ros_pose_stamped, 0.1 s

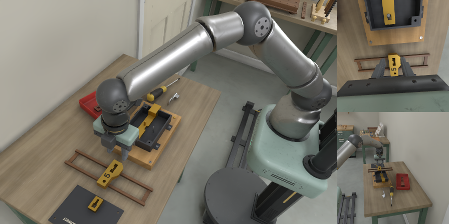R 504 439 81, 0 -1 -100, -100 0 0, 39. Camera 268 756 665, 22 -66 -72, -90 -43 12
pose: {position: {x: 0.5039, y: 0.4394, z: 0.0811}, orientation: {x: 0.706, y: -0.708, z: 0.003, w: 0.002}}
gripper: {position: 0.0388}

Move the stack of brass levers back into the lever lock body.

pose: {position: {x: 0.5042, y: 0.4842, z: 0.0718}, orientation: {x: 0.707, y: -0.708, z: 0.003, w: 0.001}}
